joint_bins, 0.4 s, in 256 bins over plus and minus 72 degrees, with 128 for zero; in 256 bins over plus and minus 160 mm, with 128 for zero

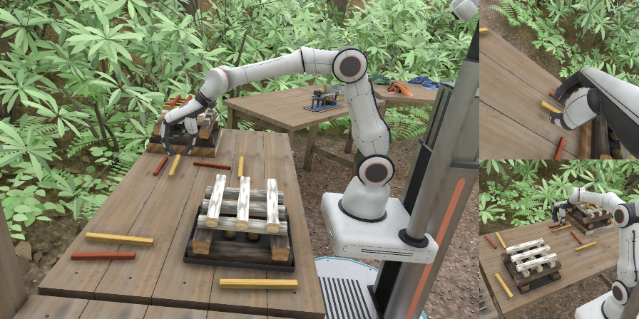R joints 8 18 90 2 41 -29, 739 -41 104, 1 1 -100, 100 5 1, 34, tips 21 39 177, 34 94 178, 9 94 178, -14 57 94, -30 55 85. Torso joints 339. Base. Camera 493 1058 600, 2 -91 -42, -100 -5 6

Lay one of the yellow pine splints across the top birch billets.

136 140 121 140 124 113 64 128 128 128 128 128 128 128 128 128 128 128 128 128 128 128 128 128 128 128
